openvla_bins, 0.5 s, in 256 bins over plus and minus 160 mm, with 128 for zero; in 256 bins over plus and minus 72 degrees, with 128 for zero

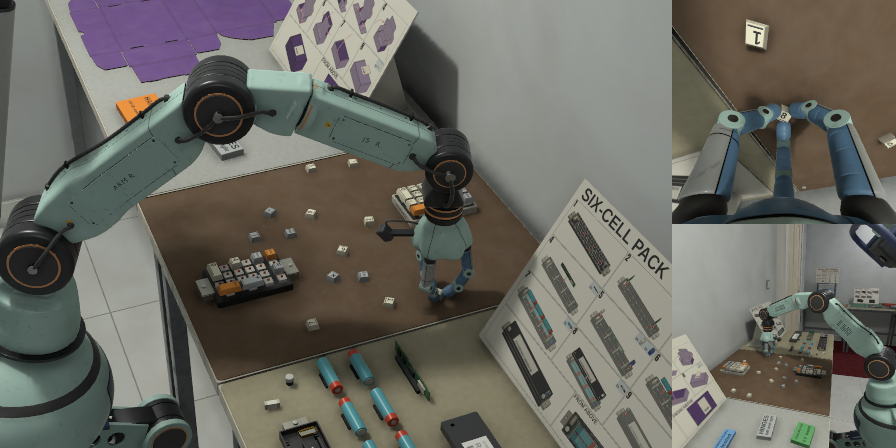R 165 106 1817, 0 80 60, 51 -52 69, 13, tips 0 -13 146, 14 7 146, -13 7 146. Base. Camera 1199, 1 -80 -61

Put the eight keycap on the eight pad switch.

127 119 122 128 129 129 0 128 128 128 128 128 128 128 128 128 128 128 128
